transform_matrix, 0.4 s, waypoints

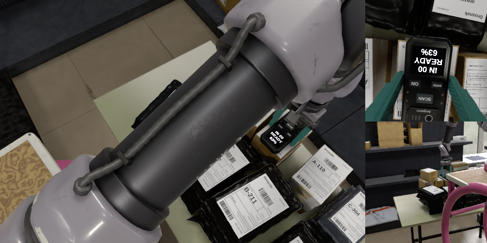R 814 -104 172, -15 0 -99, 2 100 0, 64. Camera 380 -171 901, 31 32 -90, 76 -65 2
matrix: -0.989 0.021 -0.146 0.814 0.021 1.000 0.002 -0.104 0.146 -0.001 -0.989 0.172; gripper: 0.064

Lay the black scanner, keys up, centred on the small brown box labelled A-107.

matrix: -0.989 0.029 -0.147 0.813 0.029 1.000 0.004 -0.104 0.147 0.000 -0.989 0.169; gripper: 0.079
